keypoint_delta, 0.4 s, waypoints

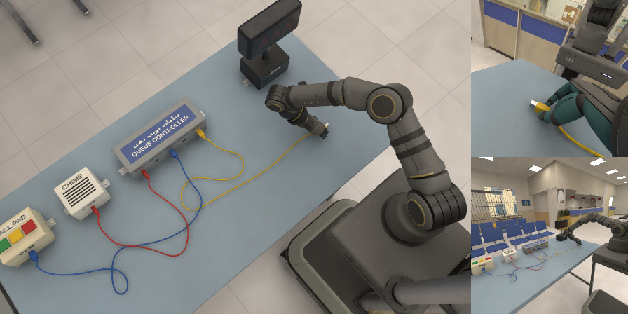R 271 1169 526, 40 89 23, 64 -9 -76, 2, tips 13 29 105, 13 50 105, 5 37 62. Base. Camera 1183, 0 94 35, 100 0 0

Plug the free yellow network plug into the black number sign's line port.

R499483499502499496496500503t500505499i500496499m500500495 B500500500
